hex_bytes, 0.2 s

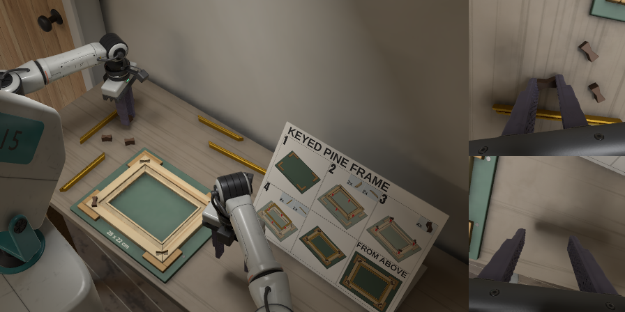R -11 1132 679, 0 100 0, 87 0 -48, 64. L -328 1186 1198, 0 100 0, -35 0 -94, 27. Base. Camera 2071, -1 75 66, 100 1 0

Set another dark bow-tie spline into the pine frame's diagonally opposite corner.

8008008008008008007F19098966948038027AEFF3800800800
